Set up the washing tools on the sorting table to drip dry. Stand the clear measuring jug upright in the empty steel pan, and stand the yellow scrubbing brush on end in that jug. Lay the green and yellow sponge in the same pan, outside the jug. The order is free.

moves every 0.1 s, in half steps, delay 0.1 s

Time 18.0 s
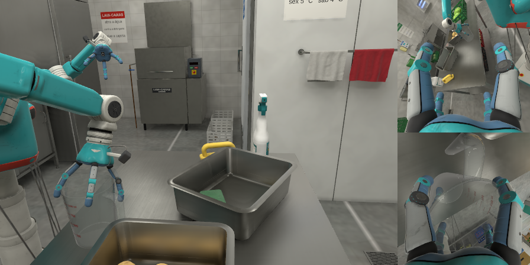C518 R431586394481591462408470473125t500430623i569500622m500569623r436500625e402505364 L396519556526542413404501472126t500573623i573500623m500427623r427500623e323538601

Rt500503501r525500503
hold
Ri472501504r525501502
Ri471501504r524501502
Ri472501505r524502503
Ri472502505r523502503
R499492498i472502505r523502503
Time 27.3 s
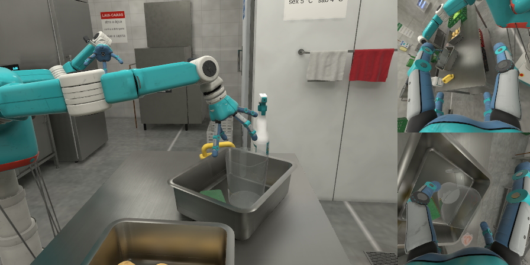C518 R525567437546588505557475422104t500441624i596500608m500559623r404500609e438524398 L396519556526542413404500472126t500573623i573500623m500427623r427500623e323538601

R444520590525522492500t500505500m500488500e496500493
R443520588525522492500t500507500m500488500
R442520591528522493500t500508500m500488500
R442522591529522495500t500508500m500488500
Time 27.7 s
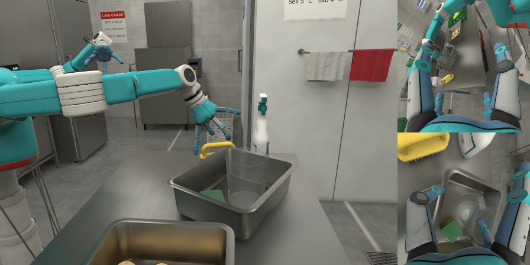C518 R514571454552585511543485411086t500447623i596500608m500547623r404500609e438524397 L396519556526542413404500472126t500573623i573500623m500427623r427500623e323539601

R444520590527522496500t500508500m500495500
R444520590527520496500t500507500m500495500
R445520584527518496500t500511500
R452516575522518496500t500503499i500500501m500493498
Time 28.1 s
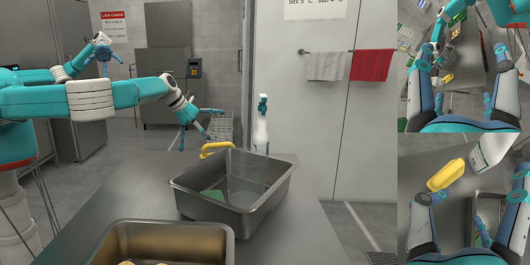C518 R502576474558580518528502404065t500457623i596500608m500536623r404500609e440529402 L396519556526542413404500472126t500573623i573500623m500427623r427500623e323538601

R463510556516514497500t500503500m500498500
R475506539513508498500t500504499m500496499
R486502518t500510498i498500502m500489497r502500502
R495500503503502501500t500501500i501500499m500499500r500500499
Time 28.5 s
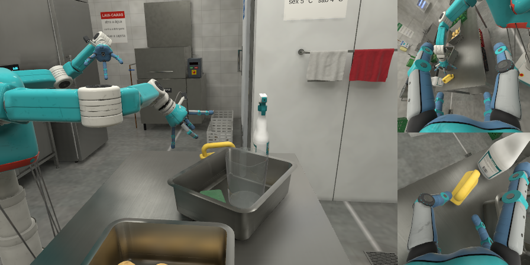C518 R493580489562575523517515403055t500463623i596500609m500531623r404500609e442534408 L396519556526542413404500472126t500573623i573500623m500427623r427500623e323538601

R499498498t500500501i502500498m500505501
Rt500498501m500507502
Rr498500498
Rr498500498
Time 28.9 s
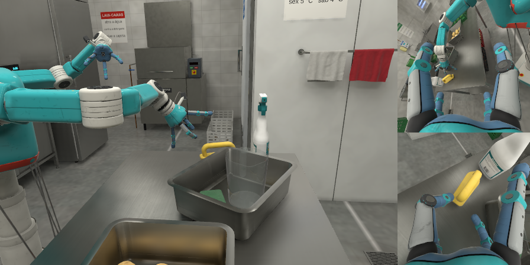C518 R492580491562574524516518403049t500467623i595500610m500530622r406500611e442534409 L396519556526542413404500472126t500573623i573500623m500427623r427500623e323538601

Rr498500498
hold
Rr498500498
Rr498500498
Rr498500498
R499500498r498500498
R503510501
R510524502
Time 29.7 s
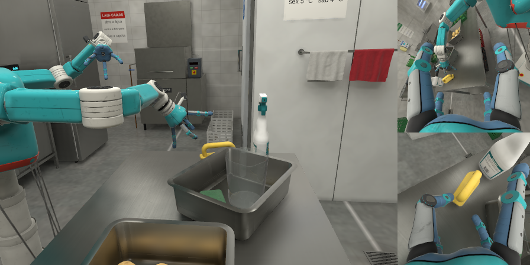C518 R493581491562574524516518403051t500467623i594500610m500532623r409500613e442534409 L396519556526542413404500472126t500573623i573500623m500427623r427500623e323538601

R517540503
R521552503
R523556506
R521552507
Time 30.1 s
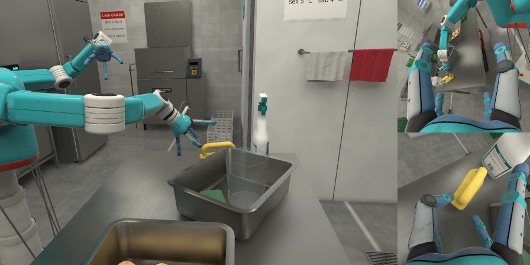C518 R497591492562575524516518403051t500467623i594500610m500532623r410500614e442539411 L396519556526542413404500472126t500573623i573500623m500427623r427500623e323538601

R517542507e502520521
R512528503e502514517
R507510501e500504504
hold
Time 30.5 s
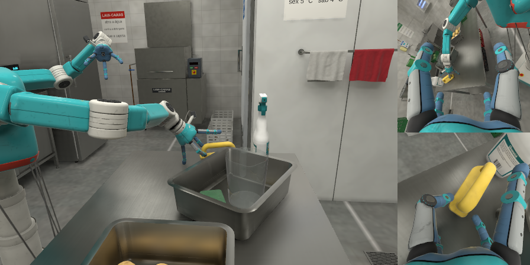C518 R501599493562575524516518403051t500467623i594500610m500532623r410500614e443544415 L396519556526542413404501472126t500573623i573500623m500427623r427500623e323538601

R499496498
hold
Rt500504500m500496500r494500495
R498496501t500512500m500488500
Rt500512500m500488500
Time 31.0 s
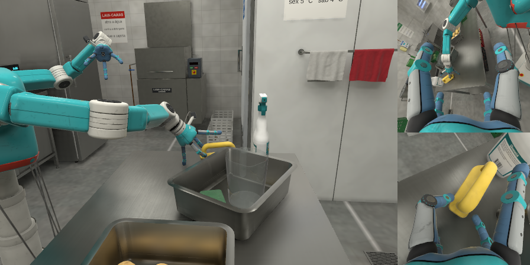C518 R501600493562574524516518403047t500470623i594500610m500530623r408500612e443544415 L396519556526542413404500472126t500573623i573500623m500427623r427500623e323538601

R500496500t500512500m500488500r497500497
Rt500506500m500494500
Rt500504498i501500499m500493497r500500499
Rt500508496i498500501m500487494r501500501
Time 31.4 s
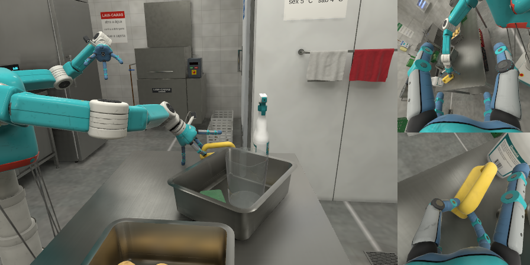C518 R501600493562574524516518403024t500482624i595500610m500519624r406500611e443544415 L396519556526542413404500472126t500573623i573500623m500427623r427500623e323538601

Rt500511494i496500504m500483491r503500503
Ri495500504r505500504
Rt500511495i495500503m500485493r505500504
Ri496500503r505500504
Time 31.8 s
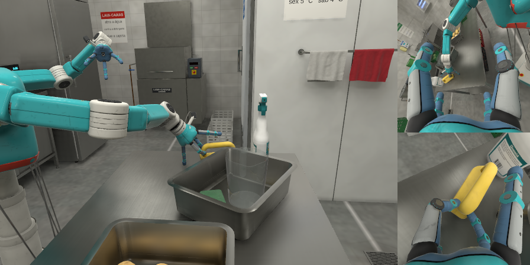C518 R501600493562574524516518403021t500483622i589500614m500517622r410500614e443544415 L396519556526542413404500472126t500573623i573500623m500427623r427500623e323538601

Ri495500503
Ri495500503
hold
Ri496500502r501500501
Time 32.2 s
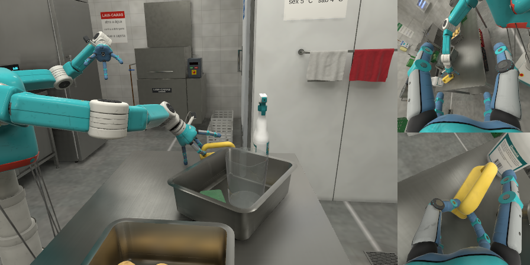C518 R501600493562574524516518403021t500483622i583500619m500518623r414500617e443544415 L396519556526542413404500472126t500573623i573500623m500427623r427500623e323538601

R497494499t500513493m500481490
R497478499t500520488i497500501m500472482
R499456498t500522486i497500501m500469478
R499430498502504499500i496500502m500469478
R498410496507510501500
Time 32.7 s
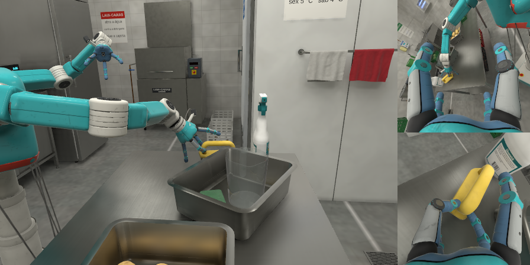C518 R501596493562574524516518403020t500484622i579500620m500517622r416500618e443542415 L396519556526542413404500472126t500573623i573500623m500427623r427500623e323538601

R500402491521522506500
R501402488531536509500
R502408486536542509500
R503410488537544508500
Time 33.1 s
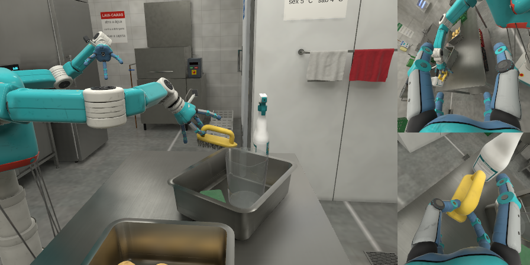C518 R501576492563574523499531405020t500484622i576500622m500517622r416500618e443534412 L396519556526542413404500472126t500573623i573500623m500427623r427500623e323538601

R502414486537546511500
R502412486537546511500
R502412486538544510500
R502414486538544510500
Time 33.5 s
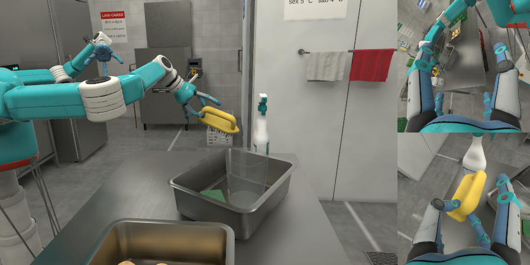C518 R502558489565573522465554423020t500484622i576500622m500517622r416500618e443529411 L396519556526542413404500472126t500573623i573500623m500427623r427500623e323538601

R504418480538544510500e497472499
R505424478537544508500
R507430472537544508500
R508440467537544508500
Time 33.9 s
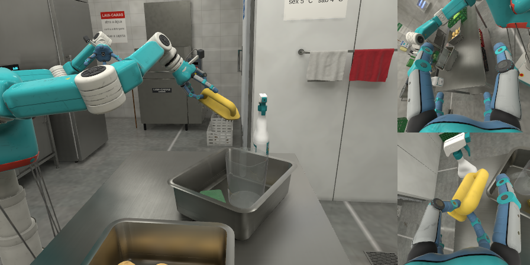C518 R503542486567572521443567453020t500484622i576500622m500517622r416500618e442524411 L396519556526542413404500472126t500573623i573500623m500427623r427500623e323538601

R513448458538544510500
R515458448538544510500
R518474436537544508500
R521488425539544508500
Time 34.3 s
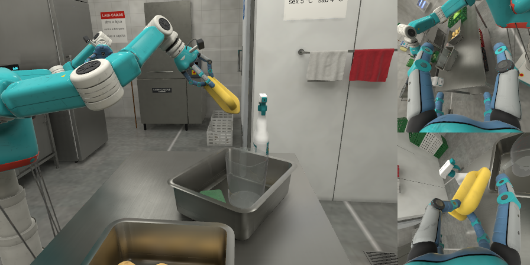C518 R507530477568571518428569500020t500484622i576500622m500517622r416500618e441521409 L396519556526542413404500472126t500573623i573500623m500427623r427500623e323538601

R525494419539544508500
R525496419539544508500
R525496419541544507500
R525498419541544507500
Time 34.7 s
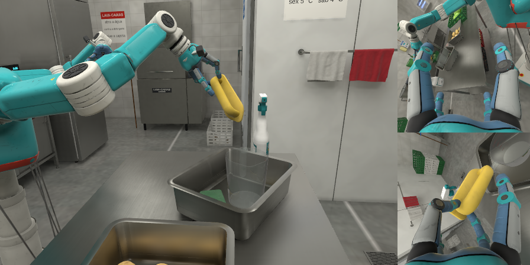C518 R512528460569570516431558543020t500484622i576500622m500517622r416500618e438522399 L396519556526542413404500472126t500573623i573500623m500427623r427500623e323538601

R525498419539542508500
R525500419539542508500
R523506420541542507500
R524512422540542505500
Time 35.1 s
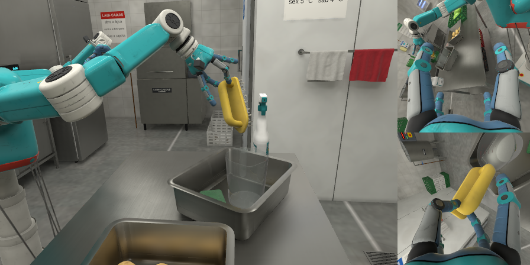C518 R518529443570569515448536578020t500484622i576500622m500517622r416500618e434522390 L396519556526542413404500472126t500573623i573500623m500427623r427500623e323538601

R520516428538540506500e481494469
R519518438534536506500
R512516452526528503500
R507512468517518503500
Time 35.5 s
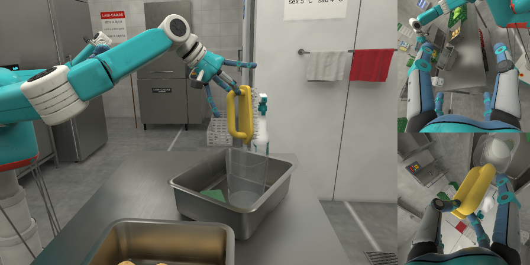C518 R523533428572569513474509596020t500484622i576500622m500517622r416500618e430522383 L396519556526542413404500472126t500573623i573500623m500427623r427500623e323539601

R503506483509510500500
hold
R498496501500500500500
hold
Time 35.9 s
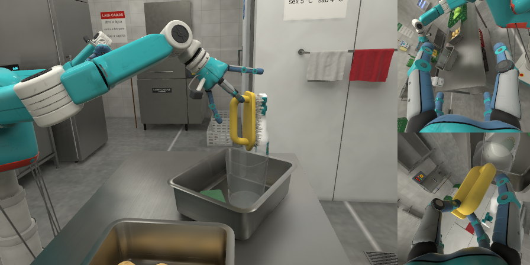C518 R525535423572568512483500599020t500484622i576500622m500517622r416500618e428522381 L396519556526542413404500472126t500573623i573500623m500427623r427500623e323538601

R497496499
R497498499
R497514499502500499500
R500532500504500500500
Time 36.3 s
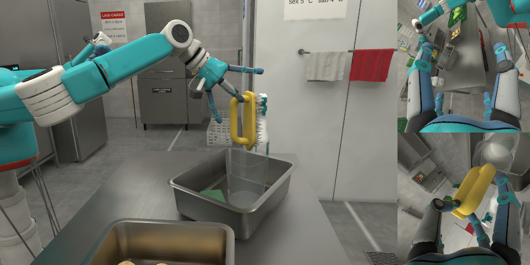C518 R525535424572568512483500598020t500484622i576500622m500517622r416500618e429522381 L396519556526542413404500472126t500573623i573500623m500427623r427500623e323538601

R500546500
R498552501
R497552499
R496552497
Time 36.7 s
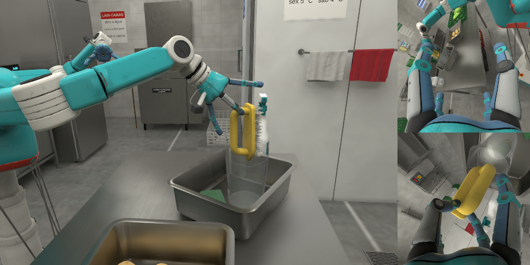C518 R525545424572568514483498598020t500484622i576500622m500517622r416500618e427524379 L396519556526542413404500472126t500573623i573500623m500427623r427500623e323538601

R497554499
R497554499
R497554499
R499552498
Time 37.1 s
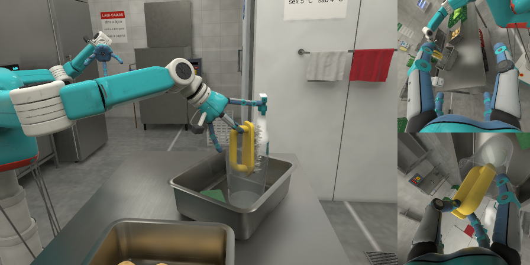C518 R525557424572568514483499598020t500484622i576500622m500517622r416500618e426527377 L396519556526542413404500472126t500573623i573500623m500427623r427500623e323538601

R500556500
R503558501
R501552502
R499538498
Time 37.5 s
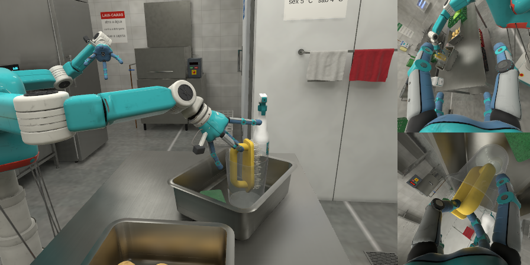C518 R525568424572568514482498598020t500484622i576500622m500517622r416500618e427532377 L396519556526542413404500472126t500573623i573500623m500427623r427500623e323538601

R497518499
hold
R499504498
hold
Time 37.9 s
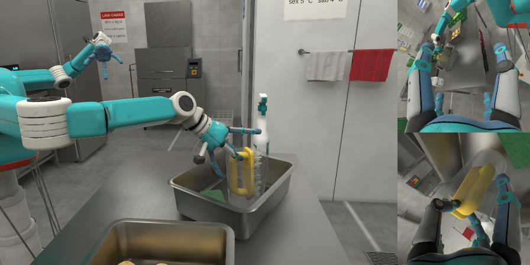C518 R525575424572568514482498598020t500484622i576500622m500517622r416500618e427534377 L396519556526542413404501472126t500573623i573500623m500427623r427500623e323538601

R499498498500500500500
hold
R500498500
hold
R499496498
hold
Rt500520488m500468478
hold
Rm500469479
Rt500510495m500484492
Rt500499500m500500501
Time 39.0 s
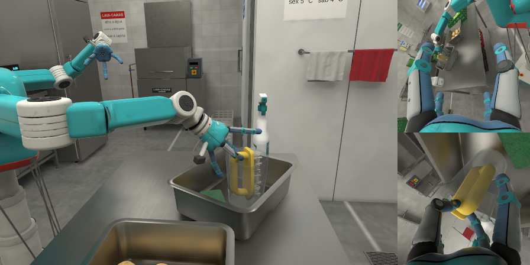C518 R525575424572568514482498598020t500484622i576500622m500517622r416500618e427534377 L396519556526542413404500472126t500573623i573500623m500427623r427500623e323538601

Rt500499500m500501500
Rt500498500m500503500
Rt500497499m500503499
Rt500493500i507500497m500507500r496500497
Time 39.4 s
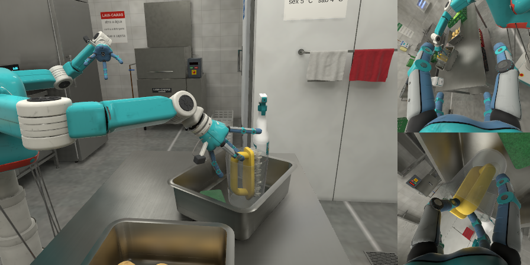C518 R525575424572568514482498598026t500481622i576500622m500520623r416500618e427534377 L396519556526542413404500472126t500573623i573500623m500427623r427500623e323538601

Rt500493501i512500493r492500494
Ri512500493r494500495
Rt500497501i509500494r495500496
Ri509500493r492500493
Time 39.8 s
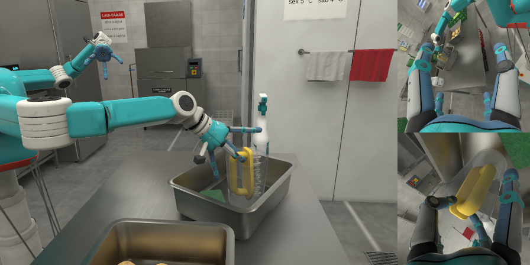C518 R525575424572568514482498598039t500474623i588500615m500526623r412500615e427534377 L396519556526542413404500472126t500573623i573500623m500427623r427500623e323538601

Ri505500496m500501500r491500493
R497498499i506500495
Ri503500497r495500496
Ri503500497r497500497
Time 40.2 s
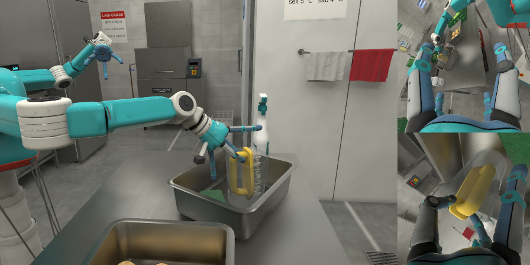C518 R525575424572568514482498598041t500473623i594500610m500527623r406500611e427534377 L396519556526542413404500472126t500573623i573500623m500427623r427500623e323538601

hold
Rr498500498
R495488498r497500497
R489474496
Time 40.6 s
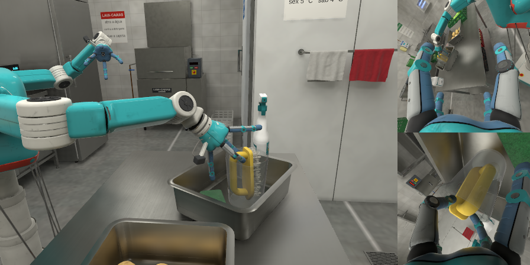C518 R525575424572568514482498598041t500473623i596500609m500527623r406500611e427534377 L396519556526542413404500472126t500573623i573500623m500427623r427500623e323538601

R479448494
R470424493
R470410493
R472406493
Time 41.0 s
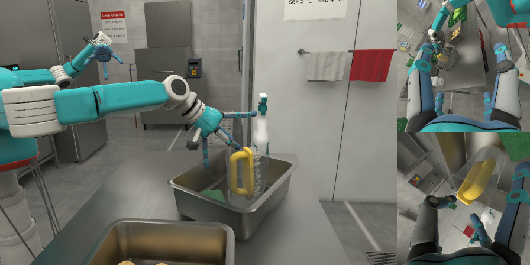C518 R520562423572568514482498598041t500473623i596500608m500527623r406500611e424527374 L396519556526542413404500472126t500573623i573500623m500427623r427500623e323538601

R480420496
R490440498
R497464499
R499484498
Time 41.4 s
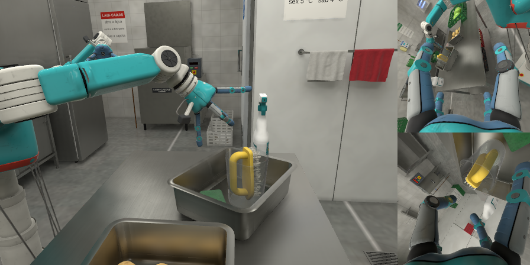C518 R517548423572568514482498598041t500473623i596500608m500527623r406500611e421519373 L396519556526542413404501472126t500573623i573500623m500427623r427500623e323538601

hold
hold
hold
hold
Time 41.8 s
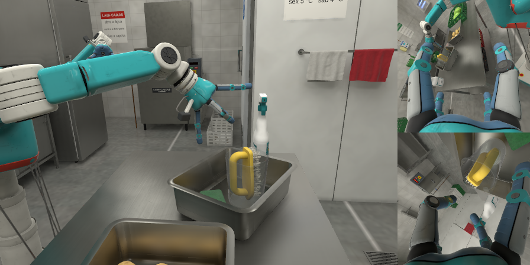C518 R517547423572568514482498598041t500473623i596500608m500527623r406500611e421519373 L396519556526542413404500472126t500573623i573500623m500427623r427500623e323539601

hold
hold
hold
hold
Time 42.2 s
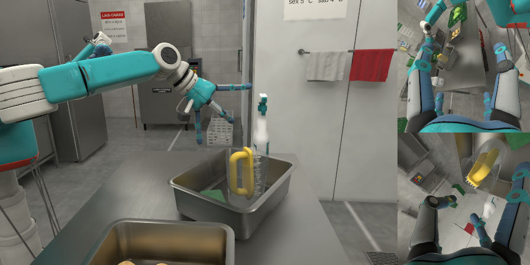C518 R517547423572568514482498598041t500473623i596500608m500527623r406500611e421519373 L396519556526542413404500472126t500573623i573500623m500427623r427500623e323539601

done
